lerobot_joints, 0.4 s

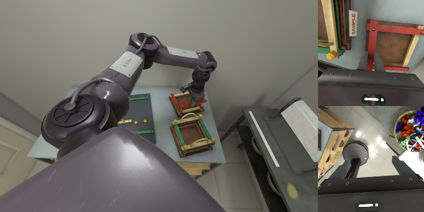R joints 1 138 13 118 -73 47 131, 380 -343 414, 0 0 -100, 0 -100 0, 110. L joints 88 40 -109 68 -70 6 96, 569 304 99, 0 0 -100, 40 92 0, 16. Torso joints 811. Base. Head 50 52. Camera 104 57 695, 39 47 -79, 77 -64 0
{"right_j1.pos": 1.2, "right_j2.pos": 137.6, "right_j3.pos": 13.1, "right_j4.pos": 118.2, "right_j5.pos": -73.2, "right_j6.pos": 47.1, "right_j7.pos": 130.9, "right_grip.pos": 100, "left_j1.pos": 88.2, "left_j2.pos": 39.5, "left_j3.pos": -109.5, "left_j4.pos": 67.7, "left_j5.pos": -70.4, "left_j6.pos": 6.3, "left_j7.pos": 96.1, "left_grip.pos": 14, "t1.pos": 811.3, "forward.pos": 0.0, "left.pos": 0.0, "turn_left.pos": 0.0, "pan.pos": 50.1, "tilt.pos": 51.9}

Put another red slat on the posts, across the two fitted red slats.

{"right_j1.pos": 1.3, "right_j2.pos": 137.5, "right_j3.pos": 13.1, "right_j4.pos": 118.3, "right_j5.pos": -73.2, "right_j6.pos": 47.1, "right_j7.pos": 130.9, "right_grip.pos": 100, "left_j1.pos": 83.2, "left_j2.pos": 37.3, "left_j3.pos": -109.9, "left_j4.pos": 63.2, "left_j5.pos": -66.1, "left_j6.pos": 5.5, "left_j7.pos": 94.6, "left_grip.pos": 0, "t1.pos": 811.3, "forward.pos": 0.1, "left.pos": 0.0, "turn_left.pos": 0.0, "pan.pos": 50.0, "tilt.pos": 51.9}
